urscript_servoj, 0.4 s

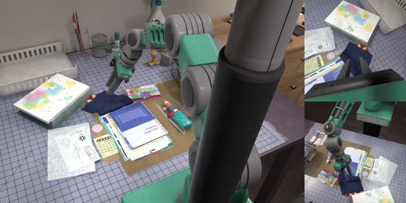R joints 12 44 18 64 -32 39 116, 697 14 865, 26 37 -89, 95 -28 15, 33. Torso joints 536. Camera -202 325 1624, 65 -37 -66, -46 -89 4
servoj([0.2167, 0.7647, 0.3133, 1.1205, -0.5648, 0.6722, 2.0255])
rq_move(179)
set_torso([0.536])

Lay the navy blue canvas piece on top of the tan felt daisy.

servoj([0.1247, 0.8597, 0.2657, 0.9937, -0.4418, 0.8788, 1.7770])
